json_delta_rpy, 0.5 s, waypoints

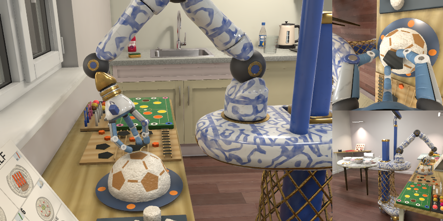R 415 160 152, -44 23 -87, 76 -41 -50, 46, tips 0 -31 147, 27 16 147, -27 16 147. Base. Camera 352 1041 536, -2 -95 -31, -100 3 -2

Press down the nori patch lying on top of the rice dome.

{"arm": {"position": {"x": -6.6, "y": -0.3, "z": -9.1}, "thumb": {"thumb_x": 0.0, "thumb_y": 0.0, "thumb_z": 0.1}, "index": {"index_x": 0.2, "index_y": 0.2, "index_z": 0.1}, "middle": {"middle_x": -0.2, "middle_y": 0.2, "middle_z": 0.1}}, "base": {"forward": 0.0, "left": 0.1, "turn_left": 0.0}}
